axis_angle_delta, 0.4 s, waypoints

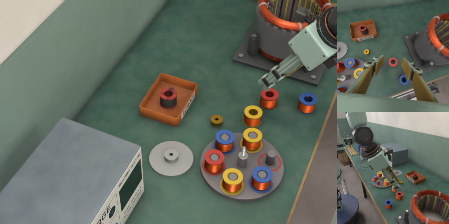R 644 433 121, 19 45 -88, 91 -41 -1, 70. Camera -368 261 1066, 61 29 -74, 42 -91 -1

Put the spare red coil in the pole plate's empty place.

position: 0.2 -0.4 -0.3; rotation: -0.96 -0.21 -0.20 0.8
